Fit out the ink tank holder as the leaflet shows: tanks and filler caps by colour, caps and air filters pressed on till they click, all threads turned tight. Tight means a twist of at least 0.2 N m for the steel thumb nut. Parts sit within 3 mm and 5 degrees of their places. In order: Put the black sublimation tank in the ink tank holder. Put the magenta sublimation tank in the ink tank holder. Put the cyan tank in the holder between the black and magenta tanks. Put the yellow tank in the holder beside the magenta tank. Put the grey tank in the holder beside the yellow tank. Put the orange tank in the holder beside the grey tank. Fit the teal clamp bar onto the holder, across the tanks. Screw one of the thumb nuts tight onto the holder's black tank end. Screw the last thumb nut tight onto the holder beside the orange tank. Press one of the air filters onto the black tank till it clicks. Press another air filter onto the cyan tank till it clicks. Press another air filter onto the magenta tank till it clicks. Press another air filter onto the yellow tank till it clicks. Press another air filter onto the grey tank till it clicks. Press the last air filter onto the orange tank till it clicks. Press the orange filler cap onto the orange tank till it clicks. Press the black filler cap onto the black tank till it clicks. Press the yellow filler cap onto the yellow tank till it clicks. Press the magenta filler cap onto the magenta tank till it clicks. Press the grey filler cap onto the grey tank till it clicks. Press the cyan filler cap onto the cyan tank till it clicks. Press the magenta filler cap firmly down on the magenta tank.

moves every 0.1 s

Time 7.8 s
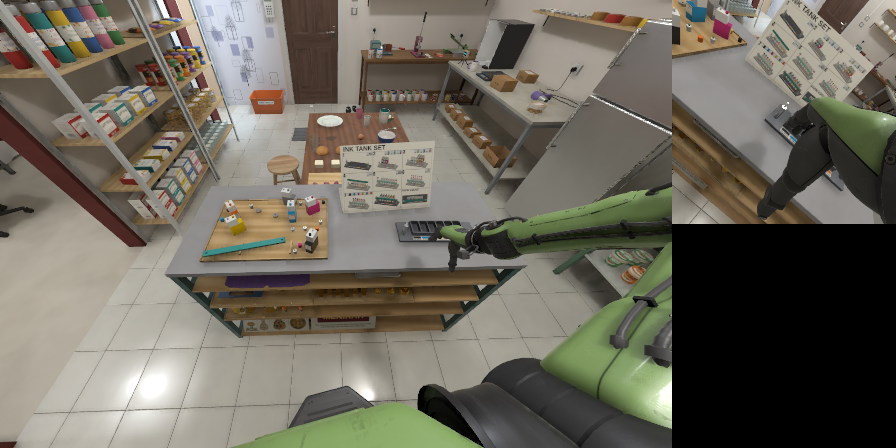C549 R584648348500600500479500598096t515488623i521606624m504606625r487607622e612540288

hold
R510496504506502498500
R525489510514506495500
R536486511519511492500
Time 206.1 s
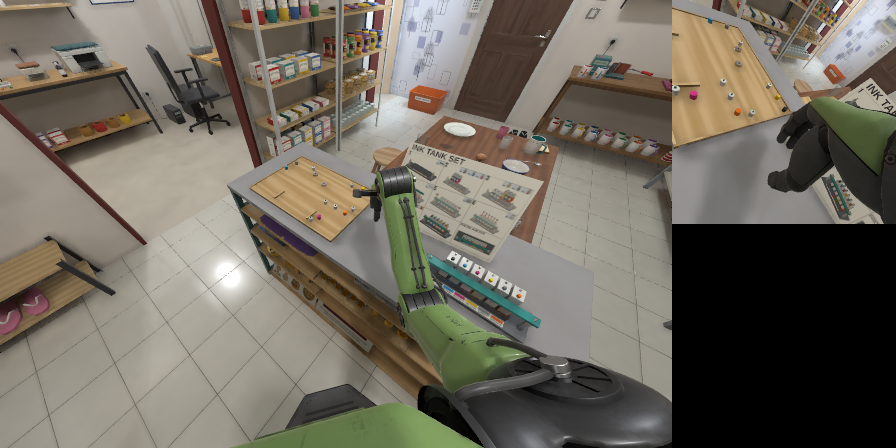C549 R533628375503600500508500600041t515519625i524575625m506575625r490540566e549621292

B500500575
B500500571
B500500566
B500500561
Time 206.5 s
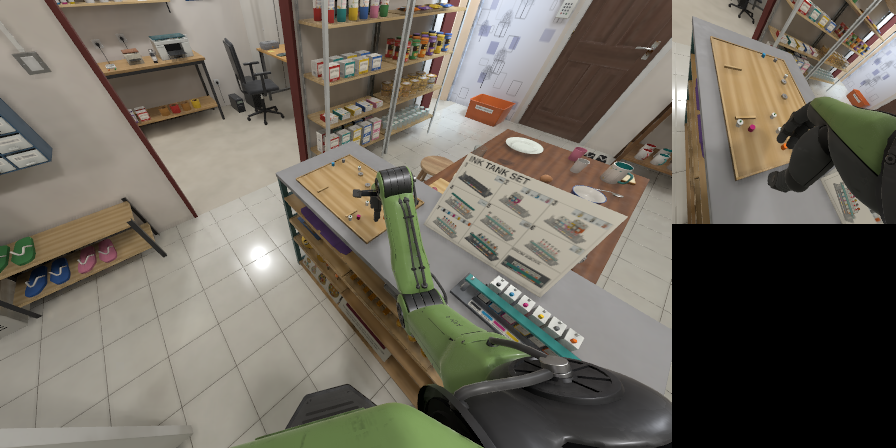C549 R533628375503600500508500600041t515519625i524575625m506575625r490540566e549621292

B500500554
B500500549
R501499499 B500500542
B500500534
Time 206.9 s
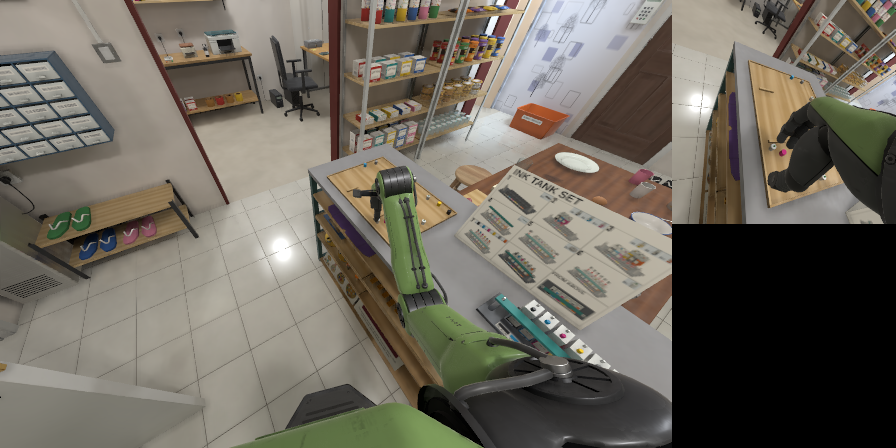C549 R533628375503600500508500600041t515519625i524575625m506575625r490540566e547621293

B500500525
B500500518
R501500500 B500500510
B502500504
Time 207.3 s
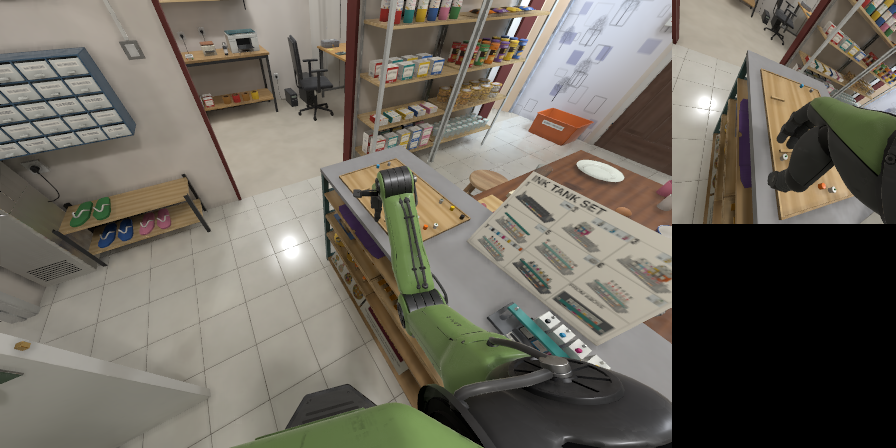C549 R534628375503600500508500600041t515519625i524575625m506575625r490540566e547621293

B509500500
B520500499
B532500499
B542500499
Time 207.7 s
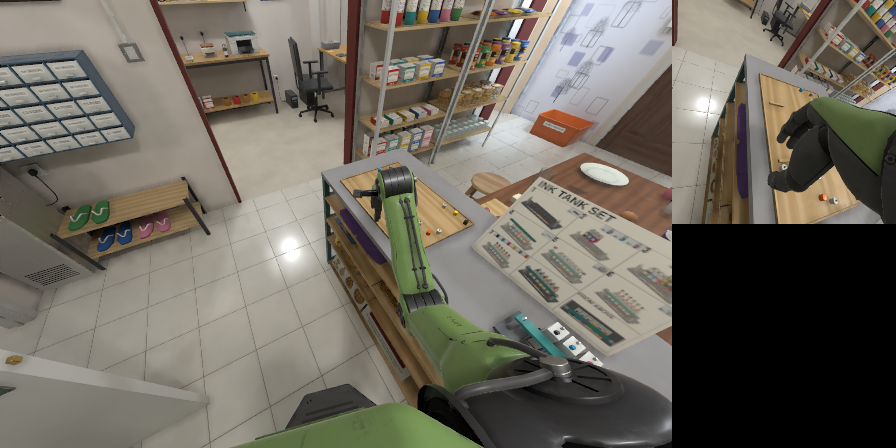C548 R534627375503600500508500600041t515519625i524575625m506575625r490540566e547622294

B550500500
B558500500
B563500500
B567500499
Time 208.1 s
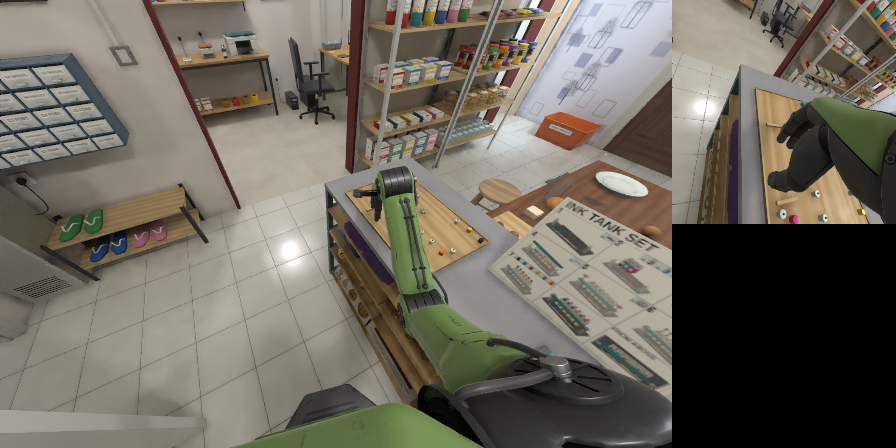C549 R534628375503600500508500600041t515519625i524575625m506575625r490540566e548622290

B569500500
B568500500
B566500500
B561500499
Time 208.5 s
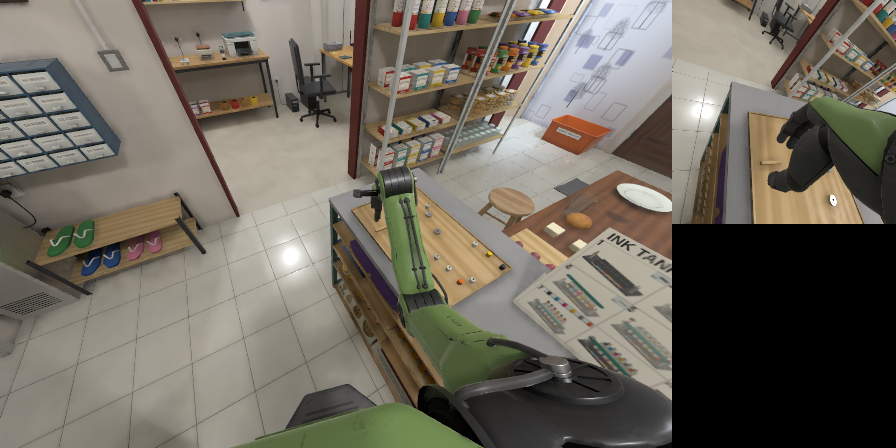C549 R534628375503600500508500600041t515519625i524575625m506575625r490540566e548621289

B555500500
B547500500
B538500500
B527500500
